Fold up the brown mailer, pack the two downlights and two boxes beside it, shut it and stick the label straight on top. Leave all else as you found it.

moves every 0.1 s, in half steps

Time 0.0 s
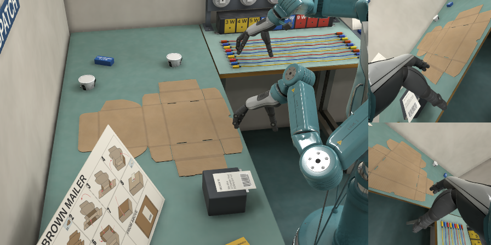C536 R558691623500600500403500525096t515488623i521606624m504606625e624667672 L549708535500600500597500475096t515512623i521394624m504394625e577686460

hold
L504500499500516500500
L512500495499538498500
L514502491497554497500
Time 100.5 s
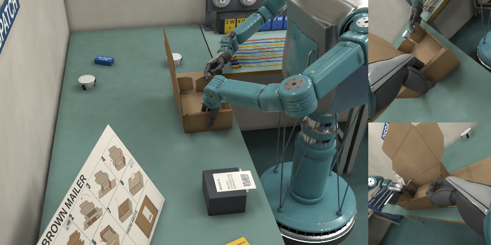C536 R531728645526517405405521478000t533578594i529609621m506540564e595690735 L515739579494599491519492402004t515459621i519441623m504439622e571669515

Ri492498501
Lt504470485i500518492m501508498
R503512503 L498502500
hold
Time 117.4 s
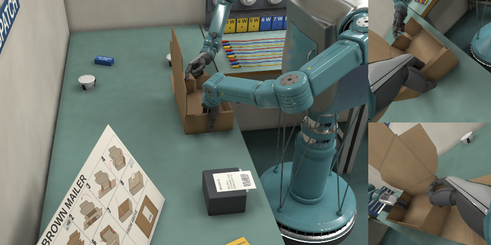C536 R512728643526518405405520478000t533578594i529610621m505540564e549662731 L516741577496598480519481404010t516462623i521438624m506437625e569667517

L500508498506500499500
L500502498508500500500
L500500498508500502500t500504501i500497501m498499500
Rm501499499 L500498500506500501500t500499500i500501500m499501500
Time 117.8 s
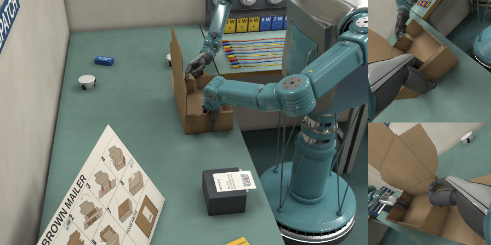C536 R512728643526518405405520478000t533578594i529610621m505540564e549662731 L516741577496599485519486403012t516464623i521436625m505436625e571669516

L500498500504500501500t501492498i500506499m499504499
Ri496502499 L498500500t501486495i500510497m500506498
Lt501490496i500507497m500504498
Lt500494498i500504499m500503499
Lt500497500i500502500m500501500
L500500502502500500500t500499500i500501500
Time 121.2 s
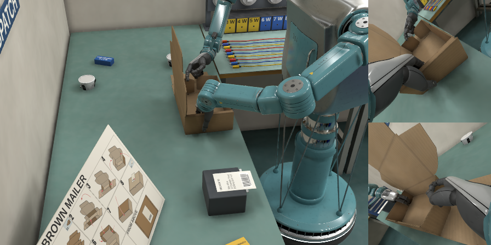C536 R512728643526518405405520478000t533578594i529610621m506541564e549662731 L510739576494600494519495402011t516460624i521434625m504434625e571671517

Lt502483493
Li500506498
R510506500i497502499m500499499
R508484502
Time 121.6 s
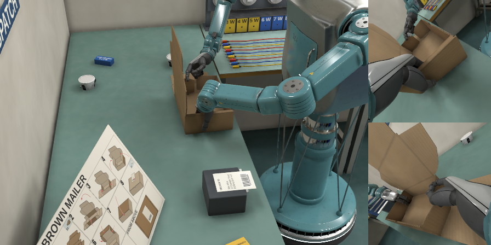C536 R512727643526518405405521478000t533578594i529611621m506541564e550662731 L510740576494600494519495402005t516457623i521438624m504437624e571671517

R513464487502500492500 Lt501486494
R529450458507498496500i499500500 Li499507498
R537456441511494498500i502498501
R534476442511494498500
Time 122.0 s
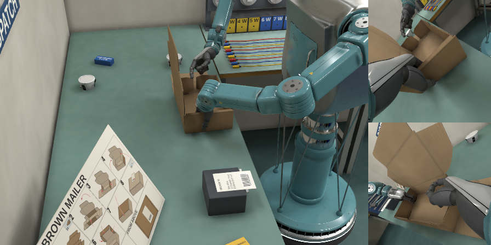C536 R517719636528522407406525477000t533578594i527612621m506540563e553658734 L510739576494600494519495402005t516456622i521437624m504436624e571671517

R529490447509496498500i502498501 Li500508498
R527494449508496500500m500501501e496524491
R526494453508494500500
R523494456506494499500
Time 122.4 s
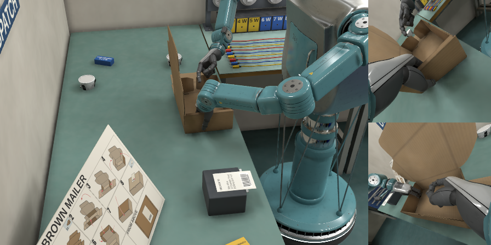C536 R523718625532528409407527476000t533578594i529610622m506540564e552662732 L510740576494600494519495402005t516456622i521437624m504436624e571671517

R520496458506496499500
R520498460506498499500
R520498460508498500500
R529496441510496500500
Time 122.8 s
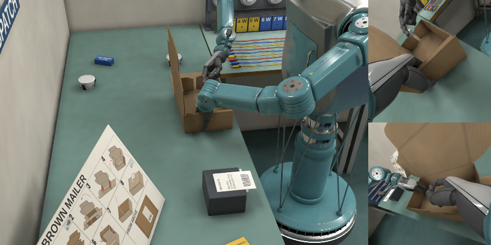C536 R528717616534532412408529475000t533578594i529610622m506541564e542658725 L510740576494600494519495402005t515456622i521437624m504436624e571671517

R540494419515492499500
R547492406517492498500
R548492404517492498500
R541506413516492500500
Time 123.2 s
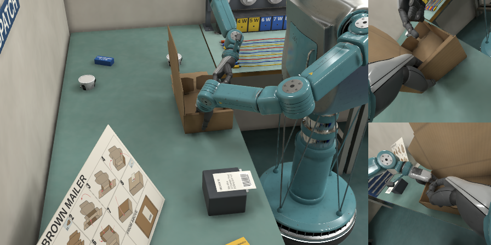C536 R537715598539541418409532473000t533578594i529610622m506541564e526649701 L510740576494600494519495402005t515456622i521437624m504436624e571671517

R532522425515494499500e469468365
R517528453510496500500e484480402
R507522481e496500458
R502518500e499514494
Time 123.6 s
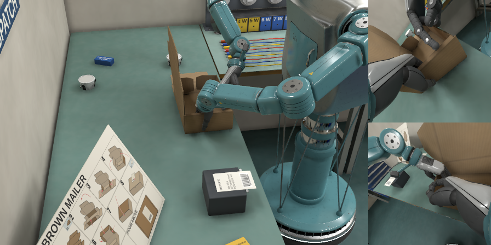C536 R542720587542547422410534472000t533578594i529610622m506541564e522645681 L510740576494600494519495402005t515456622i521437624m504436624e571671517

R501516504e500516502
R501516504e501516502
R503516505
R502518507
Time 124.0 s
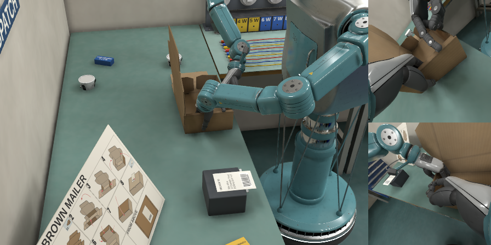C536 R542723588542547422410533472000t533578594i532609622m506541564e522648682 L510740576494600494519495402005t515456622i521437624m504436624e571671517

R502522507
R504524507i496501499 Lt501488496i500509497m500505499
R506526510i493502499
Ri492502500
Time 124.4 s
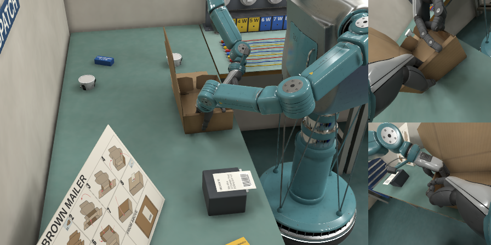C536 R542725588541547422409530471000t533578594i536609620m505540563e522651682 L510740576494600494519495402005t515456623i521437624m504436625e571671517

R502524509i490500501 Lt502487495i499510497m500506498
Ri489500501m500500501
Ri488500501
Ri487500501
Rm501501502
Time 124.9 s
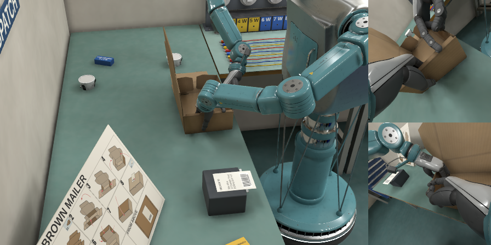C536 R542725588540548422409529471000t533578594i536610621m505540563e522651682 L510740576494600494519495402005t515456623i520437625m504436625e571671517

Ri486500501 Lt502488495i500509497
Ri485500500 Lt501495498i500504499m500502499
Ri484499500 Lt500501500i500499500m500499500
Ri484499500 Lt500501500i500499500m500499500
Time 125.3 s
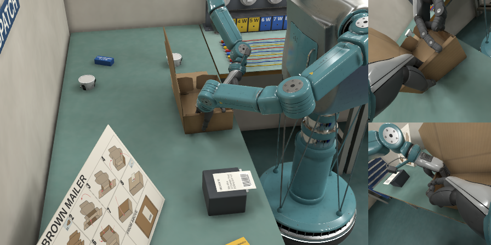C536 R542725588540547422409528470000t533578594i535610621m505540563e522651682 L510740576494600494519495402008t515458623i520436625m503435625e571671517

Ri483499501m501501502 Lt500502500i500498500m500498500
Ri483498501 Lt500502500i500498500m500498500
Ri482498501 Lt500504500i500496500m500496500
Ri482498501m500502502
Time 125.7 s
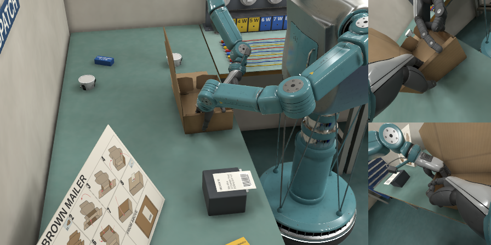C536 R542725588540547422409528470000t533578594i534610621m506540564e522651682 L510739576494600494519495402015t515461623i520431625m503431625e571671517

Ri481498501 Lm500498499
Ri480497501 Lm500499499
R502524509
Ri480497500
Ri479497500m500500501 Li499501499m500501500
Ri479496500
Ri478496500m499500501
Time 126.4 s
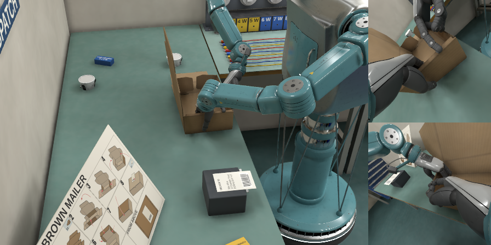C536 R542724588540547421409527470000t533578594i533610621m506541565e523652683 L510739576494600494519495402017t515462623i520430624m503429625e571671517

L505490505i500502500
L512476511502500500500m500501500
L516468510506500501500
R504522509i478496501m501500500 L516466504508500502500
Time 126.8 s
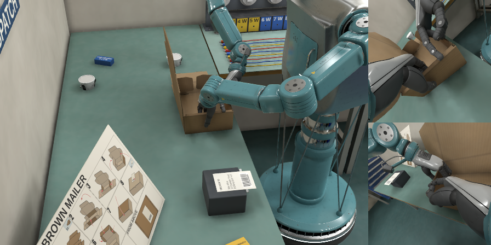C536 R542725588540547421409527470000t533578594i533610621m505541565e523652683 L513735578493600495519497402018t515463623i520431625m503430625e572669514

R502498507 L510476502506500499500
R501468504i477496501m500500499 L502490500504500499500
R491454529501506486500i480495500 Li501502500
R477456562494508490500 L500500500
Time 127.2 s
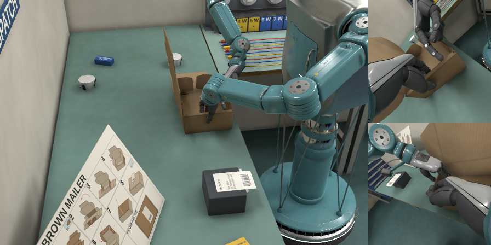C536 R541719590541546421410532471000t533578594i513607622m505541564e523645686 L514732578493600499519500402018t515463624i520431625m503430625e574668512

R458470580487510495500i506502500
R444492587484510498500i515504500
R439506592484508498500i515504500 Lt501497499
R438510594484508500500i509502499
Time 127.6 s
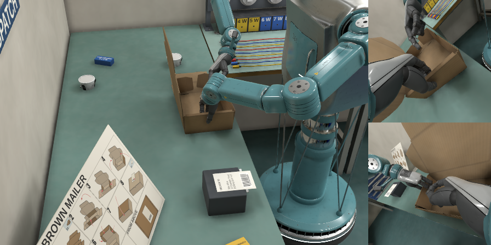C536 R531715608536536414408530474000t533578594i524609622m505541564e532650713 L514732578493600499519500402018t515464624i521431625m503430625e574668512

R451508577487506501500i505501499
R467508552492504500500 Lt500497499
R478504534494502501500i501500500 Li499502499
R478502530494502501500e536526529 Lt501496499
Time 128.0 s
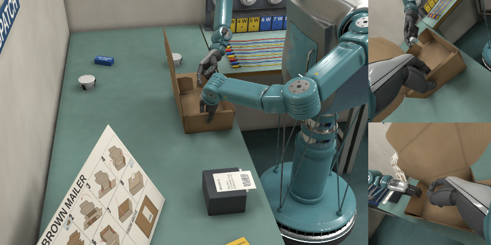C536 R523716620534530411407528475000t533578594i529610621m505541564e546659728 L514732578493600499519500402018t515463623i520431625m503430625e574668512

R478504532496504501500e533520524 Le496492499
R478504532496504501500e524512518
R468506546492506500500e508486510
R456508565488506499500e497468505
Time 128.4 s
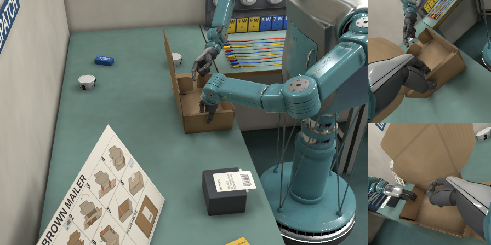C536 R517717628530527408406526477000t533578594i529610621m505541564e551660732 L514732578493600499519500402017t515463623i520431624m503430625e574667512

R456518574485506501500 Lt501496499
R469542571486506499500
R485550552490504500500 Li501503500
R500538525494502501500
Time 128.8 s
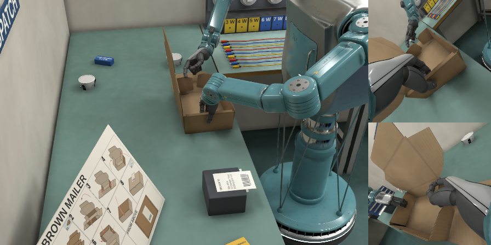C536 R510723643527518405405524478000t533578594i529610621m505541564e550659732 L514732578493600499519500402017t515463624i520431624m503430625e574667512

R509524506
R508516502 Lt500495499i500502500
R507514504
R510516502
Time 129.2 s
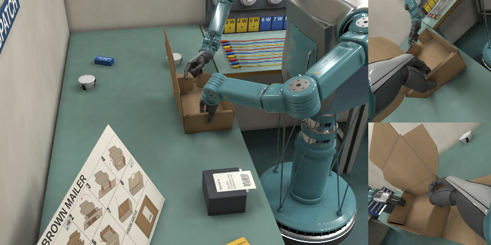C536 R511726644526517405405522478000t533578594i530610621m505541564e550662731 L514732578493600499519500402017t515462624i521431625m503430625e574667512

R512516501m500499500
Ri497500500 Lt501496498
Rm501499500
R506510499i496501500
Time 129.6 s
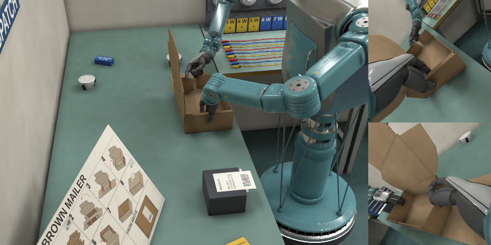C536 R511727644526517405405522478000t533578594i530609621m505540564e550662732 L514732578493600499519500402017t515462623i521432625m503430625e574667512

hold
Rm500499499 L498502501498500500500t500504501i500499501m501504501
R508514500i496502500 L496504501494500499500
R508516500 L494504499490500498500t500504501m500499500
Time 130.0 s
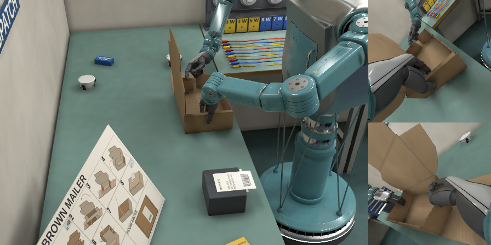C536 R511727644526517405405521478000t533578594i529610622m506540564e550662731 L514732579494600496519498402019t515466624i521430626m504432626e573667513

L495508497490500498500t501489496i500509497m500503498
Ri497503499 L497508497492500500500t503474489i500519494m500508497
L499506498494500499500t505465481i499526490m500513495
L499502504t504471484i499520492
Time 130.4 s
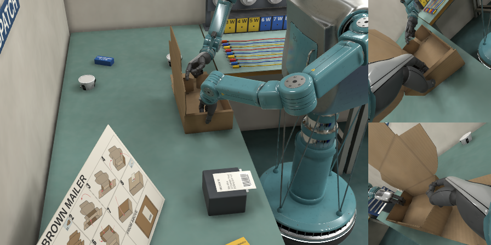C536 R511727644526517405405521478000t533578594i529611622m506540564e550662731 L513734577495599491519492402004t515457621i520439623m504437623e571666514

Ri496502499 L499502506498500500500t504473485i500519492
L499504504496500501500
L499510504492500498500
Ri497503498 L500516502488500497500
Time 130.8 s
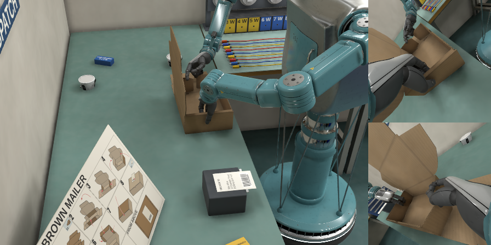C536 R512727644526517405405521478000t533578594i529610622m506540564e550662731 L513734577496599487519488403003t516457621i522439623m504438623e570665515

L500522500488500497500
Ri497501498 L500524498490500498500
Ri497501499 Lt504472484m501507498
Ri497500499
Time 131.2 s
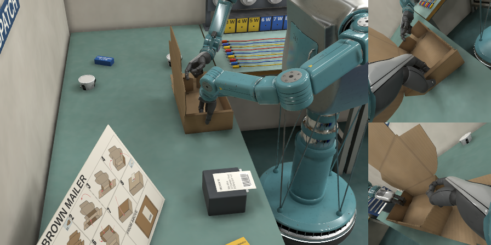C536 R512727644526517405405521478000t533578594i528609621m505540564e550662731 L513734577496598483519484403003t516457621i522439623m504438622e569664517

Ri497500500
hold
L502524500
Ri497501500 L501524504
R507504498 L501524506
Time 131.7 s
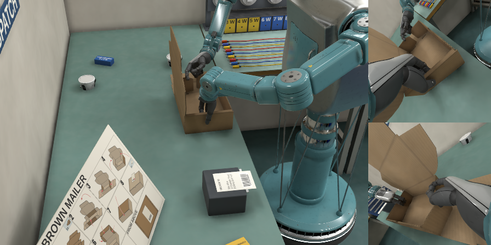C536 R512727644526517405405521478000t533578594i528608621m505540564e550662731 L513734578496598482520484403003t516458621i522440623m505439622e569664517

R506482499
R511464488505498495500 L501522504
R524452460517494498500i500502500
R531460446523490499500i503501500m500501500
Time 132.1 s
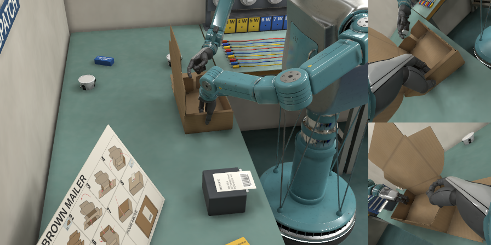C536 R515721641528523407406524478000t533578594i526610621m506540563e553658735 L513734578496598482520483403003t516459622i522441623m505440622e568664517

R525478457516492500500
R515494471510494500500
R510500476508496500500
R508498475508496502500
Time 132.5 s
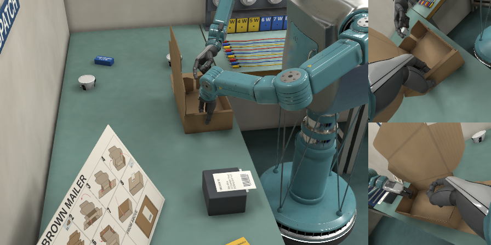C536 R520718633532532411407526476000t533578594i529610621m506540563e553658735 L513734578496598482520483403003t516459622i522441622m505440622e568664517

R510498476508496500500
R515498471508494500500
R516498469510494500500e519548498
R524496452518490502500e513562487
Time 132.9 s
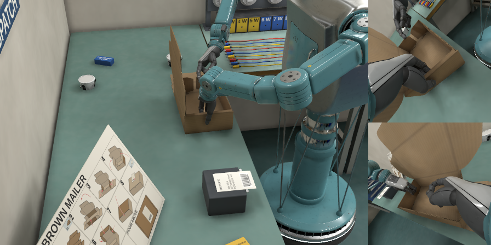C536 R523718627536538415408528474000t533578594i529610621m506541563e556665735 L513734578496598482520483403003t516459622i522441622m505440622e568664517

R534492428526488502500
R537488412530488503500
R539486406532488504500
R544488404534486504500
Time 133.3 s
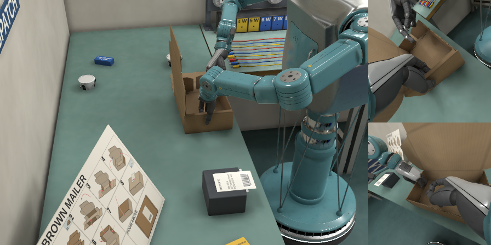C536 R532716610543556429410532471000t533578594i529610621m506541563e550678723 L513734578496598482520483403003t516459622i522441622m505440622e568664517

R546490404534484504500
R537504412532484504500e436518374
R526518424528486503500e450508383
R514518452518492502500
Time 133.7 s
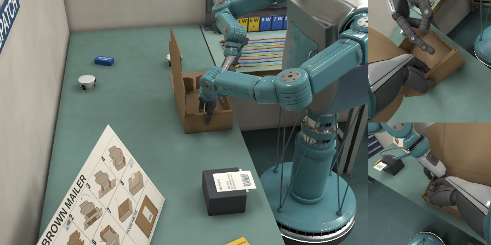C536 R541717591548571448412537469000t533578594i529610621m506541563e536683697 L513734578496598482520483403003t516459622i522441622m505440622e568664517

R502510482508498502500
R498504500502500500500
hold
hold
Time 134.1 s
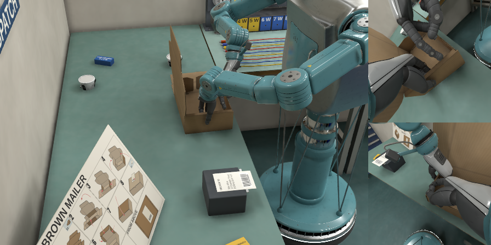C536 R542718589548573452412537470000t533578594i529610621m506541563e535684693 L513734578496598482520483403003t516459622i522441622m505440622e568664517

R496506501
R498514501
R499518504
R498518508
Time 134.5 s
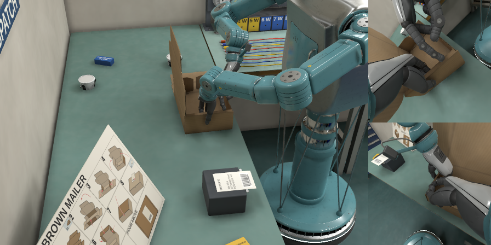C536 R542720589548573451412537469000t533578594i530610621m506541563e536685694 L513734578496598482520483403003t516459622i522441622m505440622e568664517

R500522510
R500526510
R501528513i497500501
R501530515i493500501
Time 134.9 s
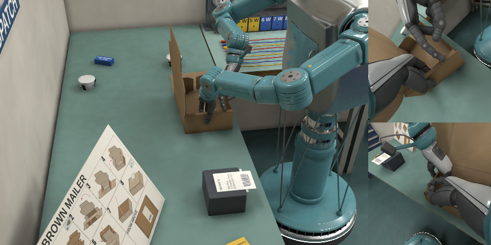C536 R542722591547573450412534468000t533578594i538610621m506541563e538686696 L513734578496598482520483403003t516459622i522441622m505440622e568664517

R499528512i490500501
R498526508i487499501
R498524508i486499502
Ri484498502
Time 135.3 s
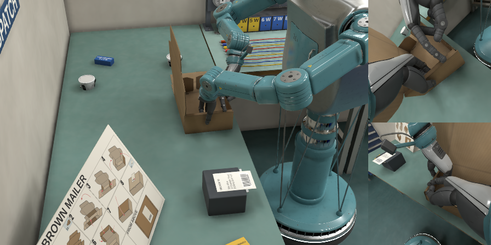C536 R542723591546573449412533467000t533578594i538611620m506541563e538687697 L513734578496598482520483403003t516459622i522441622m505440622e568664517

Ri483497502
Ri483499501
R498520510i482498501 Li498515494m500504499
R495502505i481497502 Lt503475488i499512496m500502500
R490482498i481495502 Lt502479490i499509497m500501500
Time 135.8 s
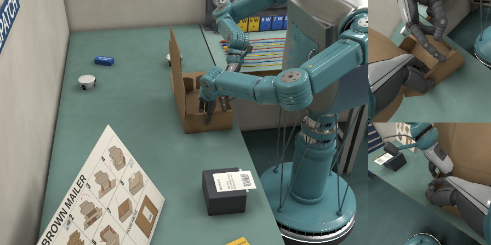C536 R542721590547573450412534466000t533578594i532612621m506541563e538686696 L513734578496598482520483403004t516459622i521441623m504440622e568664517

R490482500i483495502 Lt502482492i500508498m500501500
R492498506i488496501 Lt502483493i499507498m500500501
R496510507i500499500 Lt502484494i500506499
R498518508i509502499 Lt502484494i500505499m500499500
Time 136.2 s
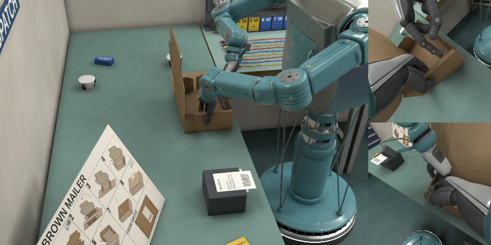C536 R541721591548573451412537469000t533578594i520607622m506541563e537685695 L513735578496598482520483403005t515460622i521441623m504439623e568665518

R502520511i510503499 Lt502485495i500504499
R502520511
R502522511i503501500e505500512 Lt502486494
R500522508 Lt502486494
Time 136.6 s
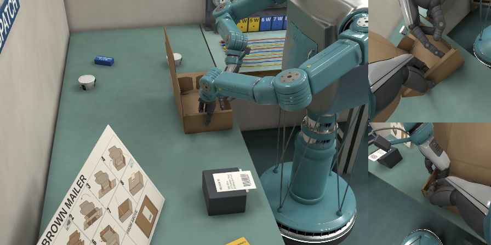C536 R542725593548573451412537469000t533578594i528610621m506541563e538686697 L513735578496598482520483403005t516460622i521441623m504438623e568665518

R501514506 Lt502487495
hold
hold
R498502500
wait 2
R489504510497480512500m500500501
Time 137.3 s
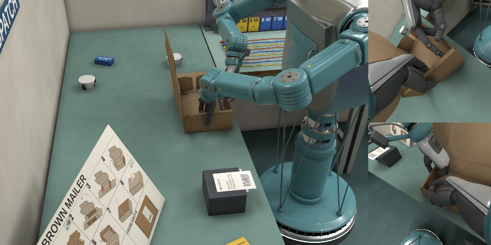C536 R542727594548573451412537470000t533578594i529610622m506540563e539686698 L513736578496598482520483403005t516460622i521441623m504438623e568665518

R478508522494460523500
R473508526495452530500 Lt502486495i500506498m500501500
R472508524495452532500
R469510519493452531500
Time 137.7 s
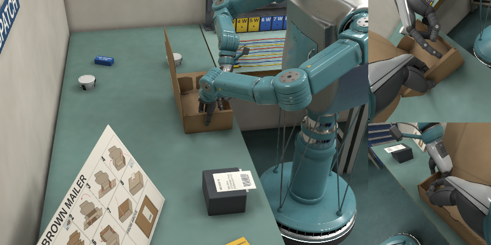C536 R537728599546581464421519441000t533578594i529610622m506541564e537680704 L513736578496598482520483403005t516460623i521441623m504438623e568665518

R467514517493454529500
R468518513495454530500e485466503
R471520510495452532500
R472522506495452532500
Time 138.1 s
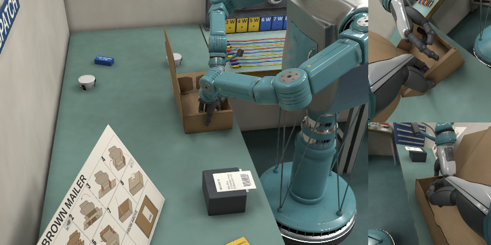C536 R530732602537589475444500417000t533578594i529610622m506541564e535674705 L513736578496598482520483403005t516460623i521441623m504439623e568665518

R475528500495454528500
R486550490496470518500
R496568483498488508500
R503554480
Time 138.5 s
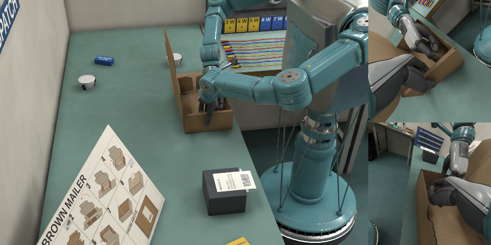C536 R527742601530593480464492407000t533578594i529610622m506541564e533675700 L513736578496598482520483403005t516460623i521441623m504439623e568665518

R502526482
R500514490
R501512496
R503512497
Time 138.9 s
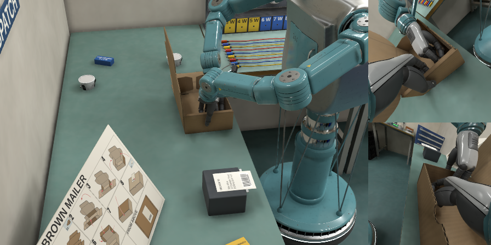C536 R527746599529593480464491407000t533578594i528607623m506541564e533678697 L513736578496598482520483403005t516460623i521441623m504439623e568665518

R502512499
R502512499i501504498
hold
Ri501505498
